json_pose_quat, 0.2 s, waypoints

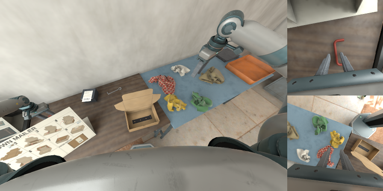R 522 -366 399, 5 1 -100, -52 85 -2, 40. L 480 724 40, -1 0 -100, -52 85 0, 41. Base. Head -6 57. Camera 125 -6 811, 54 -5 -84, -10 -100 0
{"right": {"position": [0.522, -0.366, 0.399], "rotation": [0.024, -0.270, 0.963, -0.002], "gripper": 0.040}, "left": {"position": [0.480, 0.724, 0.040], "rotation": [0.003, 0.271, -0.962, 0.000], "gripper": 0.041}, "base": [0.000, 0.000, 0.000], "head": [-0.098, 0.991]}

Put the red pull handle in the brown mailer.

{"right": {"position": [0.522, -0.366, 0.398]}, "left": {"position": [0.479, 0.725, 0.016], "rotation": [0.003, 0.259, -0.966, 0.000]}}
